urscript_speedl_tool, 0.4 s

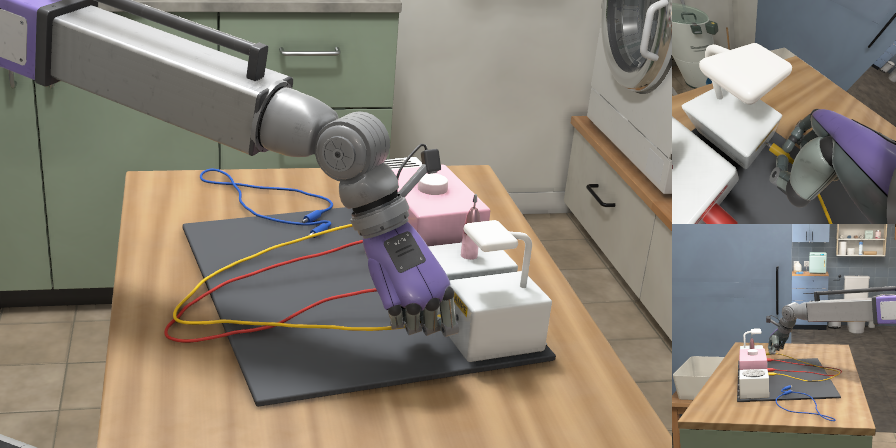R 134 633 1028, 18 94 29, 45 18 -88, 0, tips 19 37 104, 19 58 104, 7 33 70, -8 29 64, -17 31 56. Base. Camera 675, 2 44 90, 100 -4 0

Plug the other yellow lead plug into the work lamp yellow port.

speedl(in_tool([0.008, 0.002, 0.000, 0.00, 0.00, 0.00]), a=5)
rq_move(254)
set_thumb([-0.002, 0.004, -0.003])
set_index([0.001, -0.003, -0.003])
set_middle([0.000, 0.000, 0.000])
set_ring([0.000, 0.000, 0.000])
set_little([0.000, 0.000, 0.000])
set_base([0.000, 0.000, 0.000])
